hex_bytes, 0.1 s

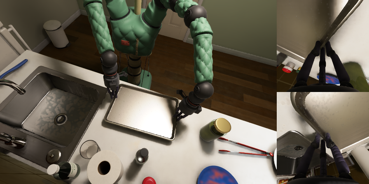R -110 719 413, 3 96 -28, 96 -10 -25, 17. L 259 720 288, -19 98 -11, 70 21 69, 17. Camera 1667, 4 85 52, 100 -5 0

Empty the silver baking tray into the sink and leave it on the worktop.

8127FB8307F980080CFFF7FA810832800800800FFA
